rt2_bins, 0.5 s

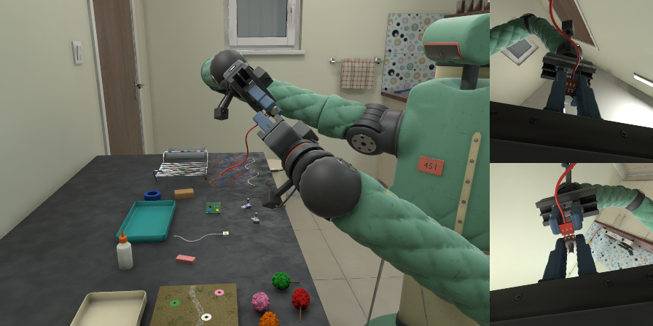R 650 -230 353, 42 86 -29, -73 13 -68, 15. L 672 -233 329, -41 -86 29, 73 -13 67, 15. Camera 1230 168 464, -75 -60 -30, -62 78 -1

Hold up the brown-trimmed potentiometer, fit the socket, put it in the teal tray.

0 128 128 128 128 128 128 255 129 127 126 128 128 128 138
